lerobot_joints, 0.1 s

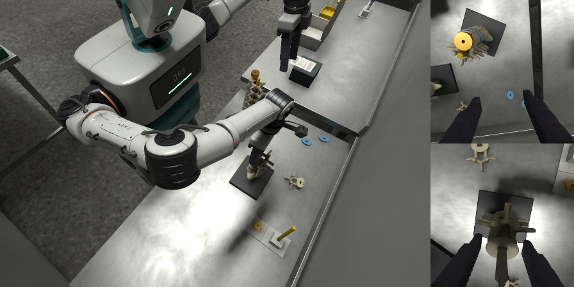R joints 110 1 -108 87 -68 75 78, 417 52 198, 0 0 -100, 2 -100 0, 62. L joints 134 76 -97 124 111 -106 -129, 344 329 365, 20 1 -98, -1 100 0, 65. Torso joints 342. Base. Camera 495 -337 873, -28 43 -86, 82 58 2
{"right_j1.pos": 110.4, "right_j2.pos": 1.5, "right_j3.pos": -108.3, "right_j4.pos": 86.8, "right_j5.pos": -67.7, "right_j6.pos": 74.5, "right_j7.pos": 77.6, "right_grip.pos": 49, "left_j1.pos": 134.4, "left_j2.pos": 76.1, "left_j3.pos": -96.7, "left_j4.pos": 124.2, "left_j5.pos": 111.0, "left_j6.pos": -106.5, "left_j7.pos": -128.6, "left_grip.pos": 51, "t1.pos": 342.0, "forward.pos": 0.0, "left.pos": 0.0, "turn_left.pos": 0.0}

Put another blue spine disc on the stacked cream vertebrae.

{"right_j1.pos": 111.6, "right_j2.pos": 1.7, "right_j3.pos": -107.3, "right_j4.pos": 86.5, "right_j5.pos": -66.6, "right_j6.pos": 75.9, "right_j7.pos": 77.2, "right_grip.pos": 49, "left_j1.pos": 132.8, "left_j2.pos": 77.0, "left_j3.pos": -97.3, "left_j4.pos": 125.1, "left_j5.pos": 108.7, "left_j6.pos": -104.5, "left_j7.pos": -129.2, "left_grip.pos": 46, "t1.pos": 342.0, "forward.pos": -0.1, "left.pos": 0.0, "turn_left.pos": 0.0}
